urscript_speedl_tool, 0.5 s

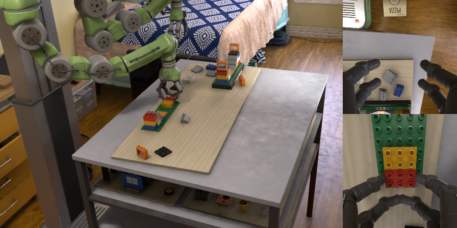R -62 885 1775, 0 100 0, -94 0 34, 40, tips 19 -27 146, 18 29 146, -18 4 140, -18 -5 139. L -15 742 2187, 0 100 0, 39 0 92, 64, tips 19 40 146, 18 -40 146, -18 -41 147, -18 41 147. Base. Camera 923, -3 48 88, 100 7 0

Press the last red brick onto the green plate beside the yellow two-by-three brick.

speedl(in_tool([0.002, 0.003, 0.015, -0.01, -0.01, 0.00]), a=5) # right
rq_move(204) # right
set_thumb([0.000, 0.000, 0.000]) # right
set_index([-0.001, 0.000, 0.002]) # right
set_middle([0.000, 0.000, 0.000]) # right
set_ring([0.000, 0.000, 0.000]) # right
speedl(in_tool([0.001, 0.000, 0.000, 0.00, 0.00, 0.00]), a=5) # left
rq_move(125) # left
set_thumb([0.000, 0.000, 0.000]) # left
set_index([0.000, 0.000, 0.000]) # left
set_middle([0.000, 0.000, 0.000]) # left
set_ring([0.000, 0.000, 0.000]) # left
set_base([0.000, 0.000, 0.000])
